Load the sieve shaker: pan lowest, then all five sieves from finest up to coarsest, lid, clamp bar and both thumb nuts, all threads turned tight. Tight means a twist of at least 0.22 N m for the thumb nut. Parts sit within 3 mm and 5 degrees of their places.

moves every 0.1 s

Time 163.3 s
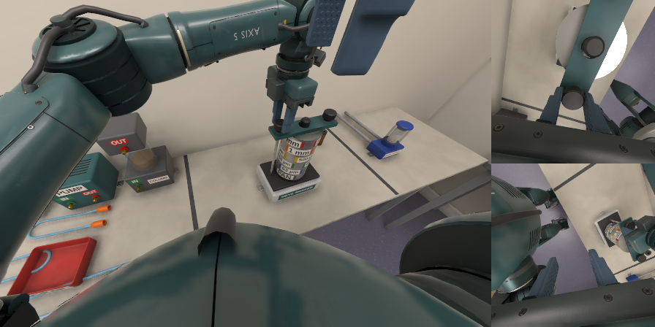C550 R516511286499600500496500600050e587472270 L522565337500600501535501406033e455520303 E493550

L498500500498554500500
L498500500498554500500
L498500500499555500500
L498500500499555500500
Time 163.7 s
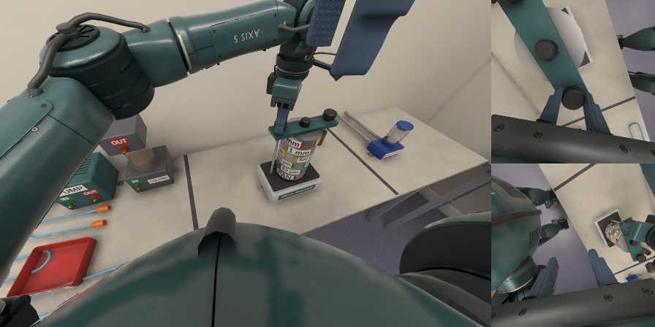C550 R516511286499600500496500600050e587472270 L522565337500600501454501411033e456521303 E493550

L498500501499554500500
L498500501499554500500
L498500501499554500500
L498500501499554500500
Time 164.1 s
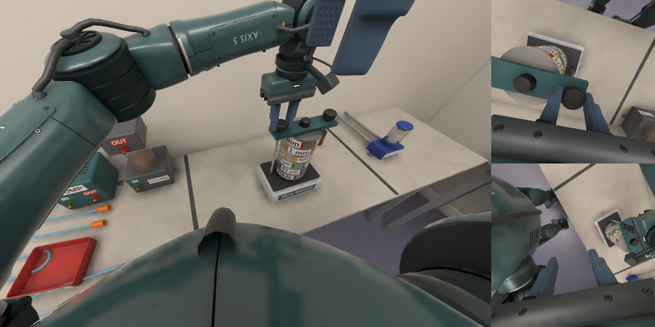C550 R516511286499600500496500600050e587472270 L522565337500600500404500474033e455523303 E493550

L499500501499555500500
L499500501500555500500
L499500501500554500500
L499500501500554500500
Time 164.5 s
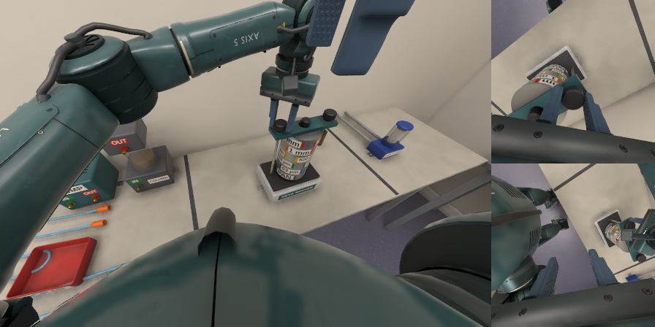C550 R516511286499600500496500600050e587472270 L521566337500600500416500553033e456524303 E493550

L499500501500551500500
L500500501499532500500
hold
hold
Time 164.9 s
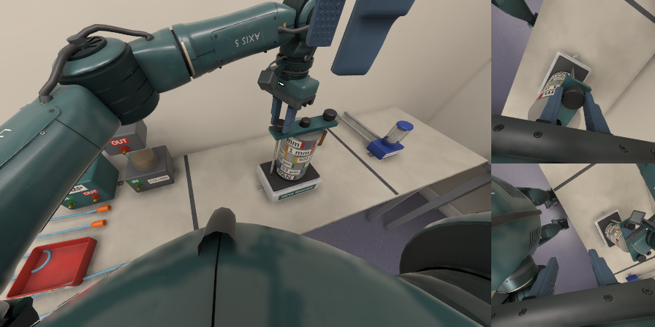C550 R516511286499600500496500600050e587472270 L521566337499600500442499582033e456524304 E493550

L500500501500500499500
hold
hold
L500500501500499500510
hold
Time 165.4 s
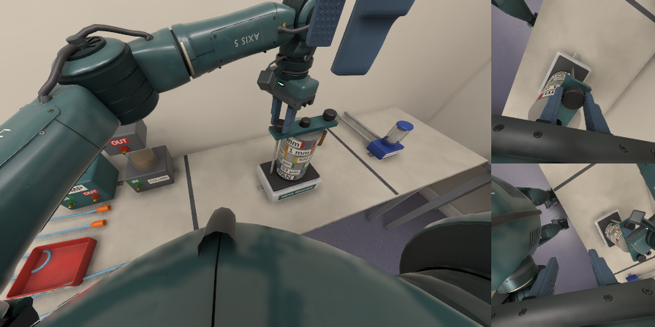C550 R516511286499600500496500600050e587472270 L521566337499600500442499582036e456524304 E493550

hold
hold
L500500499500497499500
L500500500500479500500
